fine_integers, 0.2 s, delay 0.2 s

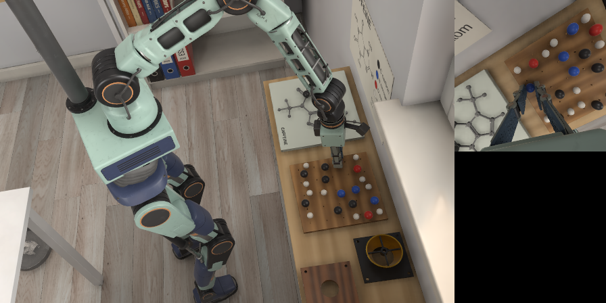R 497 -255 37, 8 -6 -99, -60 -80 0, 21. Base. Camera 30 -906 1260, 13 57 -81, 88 -44 -16
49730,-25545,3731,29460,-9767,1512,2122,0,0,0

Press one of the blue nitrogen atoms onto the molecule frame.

49731,-25546,4340,29461,-9769,1512,0,-11,-14,0
